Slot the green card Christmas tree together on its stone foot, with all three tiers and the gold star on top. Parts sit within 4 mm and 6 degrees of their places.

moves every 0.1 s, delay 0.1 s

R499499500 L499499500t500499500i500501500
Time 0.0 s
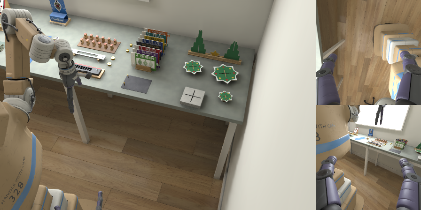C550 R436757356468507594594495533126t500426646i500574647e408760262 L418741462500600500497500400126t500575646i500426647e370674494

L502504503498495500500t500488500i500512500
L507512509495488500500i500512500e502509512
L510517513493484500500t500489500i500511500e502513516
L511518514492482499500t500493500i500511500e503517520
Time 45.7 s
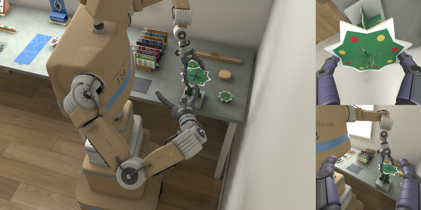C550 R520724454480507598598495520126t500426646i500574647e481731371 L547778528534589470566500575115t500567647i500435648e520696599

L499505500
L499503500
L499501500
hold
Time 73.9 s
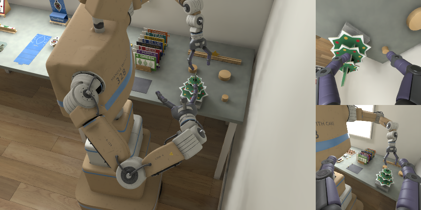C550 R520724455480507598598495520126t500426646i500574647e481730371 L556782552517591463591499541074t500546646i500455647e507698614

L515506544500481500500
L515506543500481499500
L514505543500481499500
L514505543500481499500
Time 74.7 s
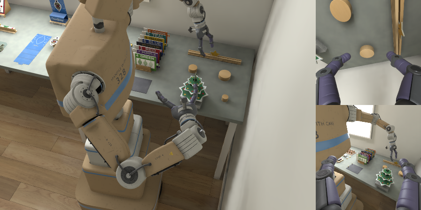C550 R520724455480507598598495520126t500426646i500574647e481730371 L570788592536591478553500585074t500546646i500455647e496702621

L514506539501482499500e507502497
L513508533500485499500e508501494
L512510524500490499500
L509513513501495499500
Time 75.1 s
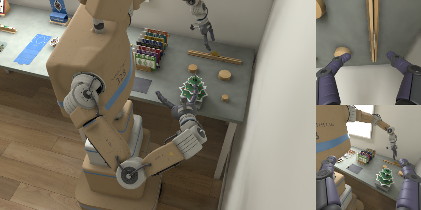C550 R520724455480507598598495520126t500426646i500574647e481731371 L576792607540591486532500595074t500546646i500455647e498703620

L506511505
hold
hold
L498498499
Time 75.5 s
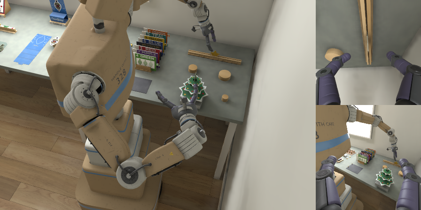C550 R520724455480507598598495520126t500426646i500574647e481730371 L579797611541590488528500596074t500546646i500455647e501705618

hold
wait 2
L499498498
hold
hold
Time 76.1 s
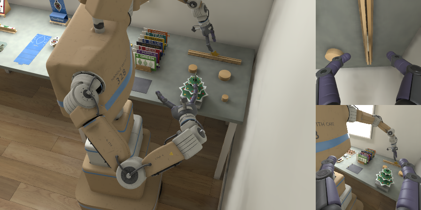C550 R520724455480507598598495520126t500426646i500574647e481730371 L579797611541590489528499596074t500546646i500455647e501705618

hold
L502506498t500488500i500512500
L506514497
L508517496t500488500i500512500
L507515497500500500500t500488500i500512500
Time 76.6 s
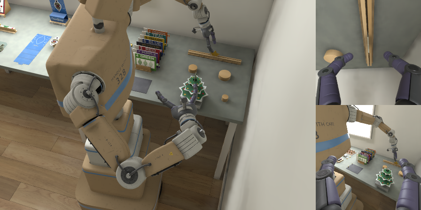C550 R520724455480507598598495520126t500426646i500574647e481730371 L581800610541590488528500596057t500537646i500463647e504707616

L504511498t500488500i500512500
L502508498500500500500t500488500i500512500
L501504498t500495500i500505500
Lt500495498i500506498
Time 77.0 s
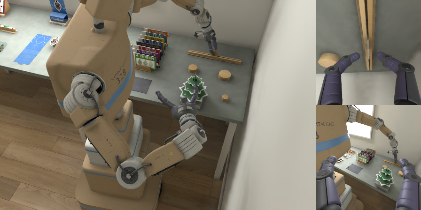C550 R520724455480507598598495520126t500426646i500574647e481730371 L584806609541591488528500596030t500523646i500476647e508711612

Lt500496500i500505500
hold
Li500503501
Lt500497499i500505499
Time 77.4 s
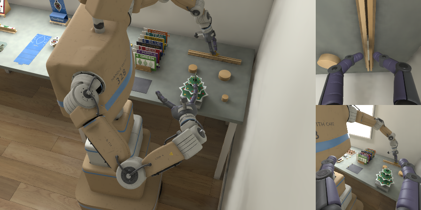C550 R520724455480507598598495520126t500426646i500574647e481730370 L584807609541591488528500596018t500517646i500482646e508711611

Lt500495500i500505500
Li500505500
Lt500496500i500504500
Lt500495500i500505500
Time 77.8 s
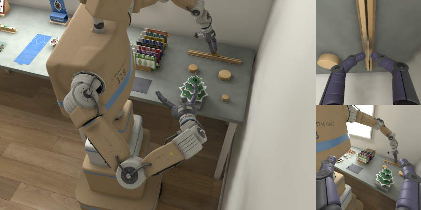C550 R520724455480507598598495520126t500426646i500574647e481730371 L584807609541591488528500596009t500513646i500487647e508711611

Lt500495500i500505500
Lt500496500i500505500
Lt500499500i500501500
Lt500495497i500508496
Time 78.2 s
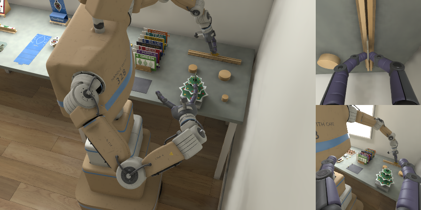C550 R520724455480507598598495521126t500426646i500574647e481730371 L584807609541591488528500596000t500508646i500491647e508711611

Lt500490495i500515492
Lt500488494i500519490
hold
Lt500488494
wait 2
L499486499
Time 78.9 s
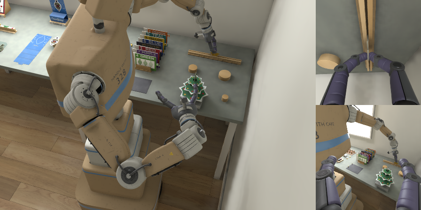C550 R520724455480507598598495521126t500426646i500574647e481730371 L584807609541591488528500596000t500507645i500493646e508711611

L498475497
L492470485
L485471471
L481472461500501500500
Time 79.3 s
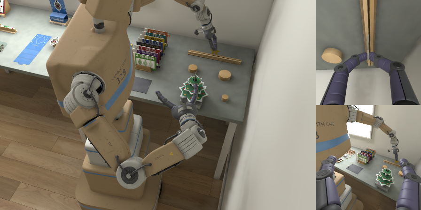C550 R520724455480507598598495521126t500426646i500574647e481730370 L583799607541590488528500596000t500507645i500493646e505707615

L479473455
L478474454499501501500
L479474453e501490500
L478475454499501501500e506489497
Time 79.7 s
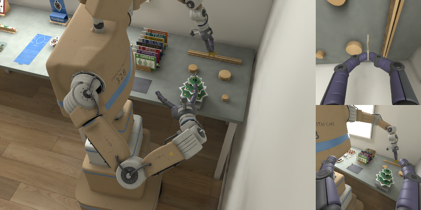C550 R520724455480507598598495521126t500426646i500574647e481730371 L575788589541590488529500596000t500507645i500493646e500702619

L478474454
L478474454
L479474453499501501500
L478475454
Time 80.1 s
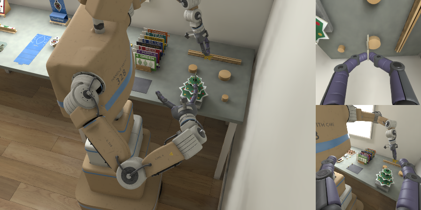C550 R520724455480507598598495521126t500426646i500574647e481731371 L566777570541590487530500595000t500507645i500493646e502698617

L478475454
L478474453499501501500e527478471
L478475454
L479475456e525470462
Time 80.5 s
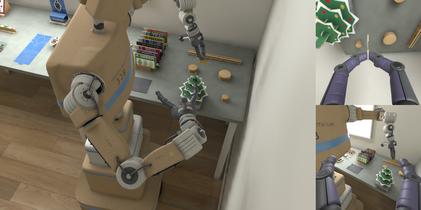C550 R520724455480507598598495521126t500426646i500574647e481731371 L557767551540590486531501595000t500507645i500493646e511691609

L480478459500501501500e520466461
L482483464e515468463
L485490471e511479468
L490499481
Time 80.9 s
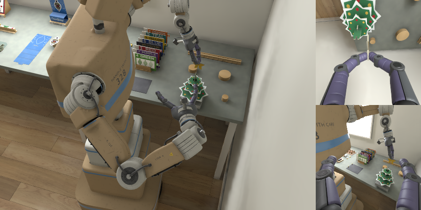C550 R520724454480507598598495521126t500426646i500574647e481731371 L549758533540591485532501595000t500507645i500493646e520678593

L494506490
L497506496
hold
hold
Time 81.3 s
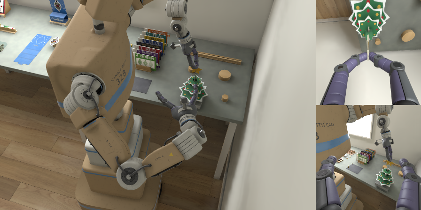C550 R520724454480507598598495521126t500426646i500574647e481731371 L547759528539591485532501595000t500507645i500493646e523676586

hold
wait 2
L499499502
hold
L499499501
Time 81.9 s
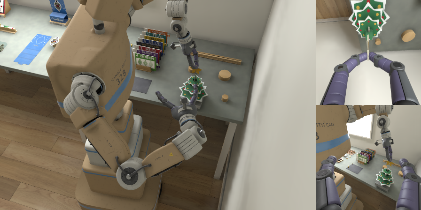C550 R520724454480507598598495520126t500426646i500574647e481731370 L547760528539591485532502595000t500507645i500493646e523676587

hold
hold
L499501501
L500504501499500500500
L500506501
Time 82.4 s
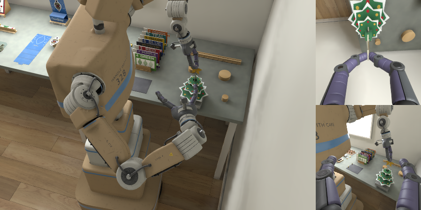C550 R520724454480507598598495520126t500426646i500574647e481731370 L547760528539591485532502595000t500507645i500493646e523677587

L499506501
L498507500
L498508500
L499508500
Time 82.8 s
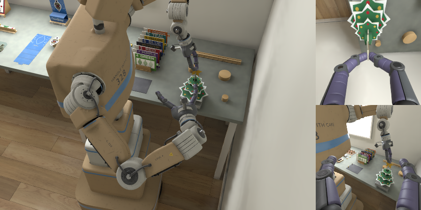C550 R520724454480507598598495520126t500426646i500574647e481731370 L547764528539591484532502595000t500507645i500493646e523679588

L499509500
L499507500
L499505500
L498502500
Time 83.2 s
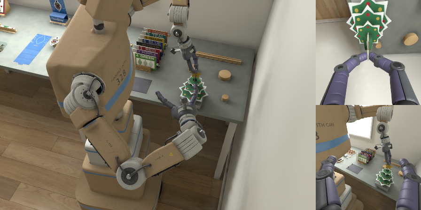C550 R520724454480507598598495520126t500426646i500574647e481731370 L547768528539591484532503595000t500507645i500493646e524682587

hold
L499499501
hold
hold
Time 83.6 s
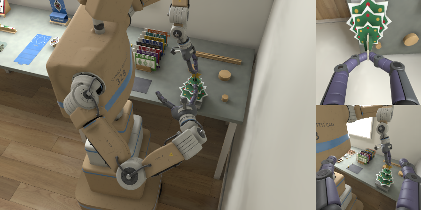C550 R520724454480507598598495520126t500426646i500574647e481731370 L547768528539591484532503595000t500507645i500493646e525683587

Lt500491496i500513494
Lt500497499i500505498
Lt500501500i500499500
Lt500503500i500497500
Lt500505500i500495500
Lt500518500i500483500
Lt500524500i500476500
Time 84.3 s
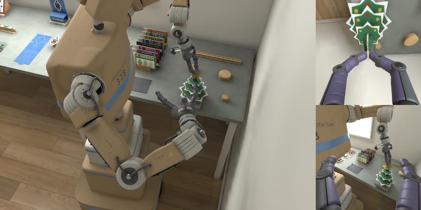C550 R520724454480507598598495520126t500426646i500574647e481731371 L547768528539591484532503595002t500509646i500490646e525683587

Lt500519500i500481500
Li500489500
hold
L499497500
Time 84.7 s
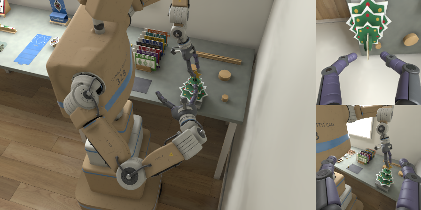C550 R520724454480507598598495520126t500426646i500574647e481731371 L547768528539591484532503595047t500533646i500469646e525683587

L498488500
L498479502
L499472512
L499470523
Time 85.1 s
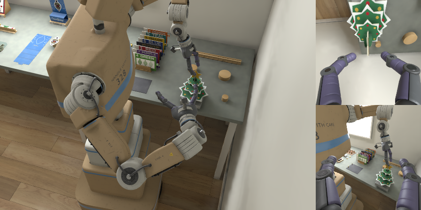C550 R520724454480507598598495521126t500426646i500574647e481731371 L547764529539591484532502595050t500534646i500467646e523680588

L499470533e473489537
L500471538e468492539
L500474536e467492536
L499478531e472496527
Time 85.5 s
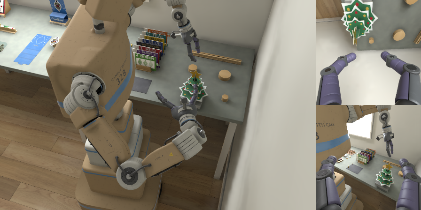C550 R520724454480507598598495521126t500426646i500574647e481731371 L547752541540590484532503595050t500534646i500467646e512675603

L499481524e479499519
L499485518501500500500e484499513
L499492510e492499506
Le498498501
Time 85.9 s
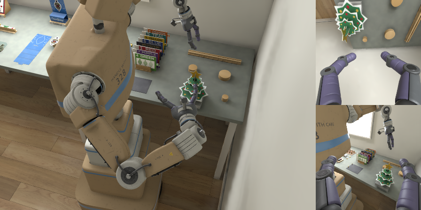C550 R520724455480507598598495520126t500426646i500574647e481731371 L547744552539590484532503595050t500534646i500467646e501675613

hold
hold
hold
hold
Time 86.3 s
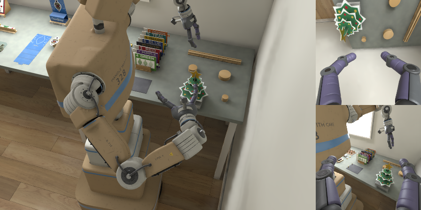C550 R520724455480507598598495521126t500426646i500574647e481731371 L547743553539591484532502595050t500534646i500467646e500674613

hold
L499498499
hold
hold
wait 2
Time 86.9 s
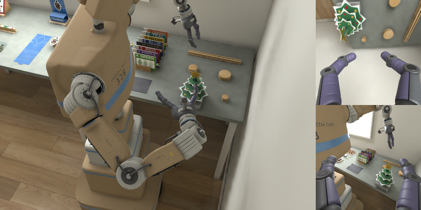C550 R520724455480507598598495520126t500426646i500574647e481731371 L547743553539591484532502595050t500534646i500467646e500674613

hold
hold
hold
hold
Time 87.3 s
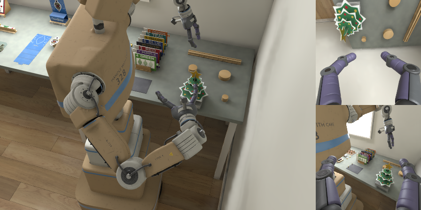C550 R520724455480507598598495520126t500426646i500574647e481731371 L547743553539591484532502595050t500534646i500467646e500674613

done
